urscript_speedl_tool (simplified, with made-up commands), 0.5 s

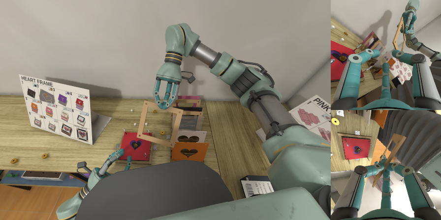R -7 365 330, -22 75 -62, -18 -66 -73, 0, tips 0 -11 146, 6 4 145, -4 4 145. L -165 518 203, 64 -23 73, -10 -97 -23, 33, tips 0 25 147, 21 -12 147, -21 -12 147. Base. Camera 668, 0 76 65, 100 0 0

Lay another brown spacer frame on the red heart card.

right: speedl(in_tool([-0.084, 0.010, 0.047, -0.55, -0.12, 0.19]), a=5)
right: rq_move(212)
right: set_thumb([0.000, 0.000, 0.000])
right: set_index([0.000, 0.000, 0.000])
right: set_middle([0.000, 0.000, 0.000])
left: speedl(in_tool([-0.009, 0.063, 0.012, -0.30, -0.20, 0.11]), a=5)
left: rq_move(196)
left: set_thumb([0.000, 0.000, 0.000])
left: set_index([0.000, 0.000, 0.000])
left: set_middle([0.000, 0.000, 0.000])
set_base([0.000, 0.000, 0.000])
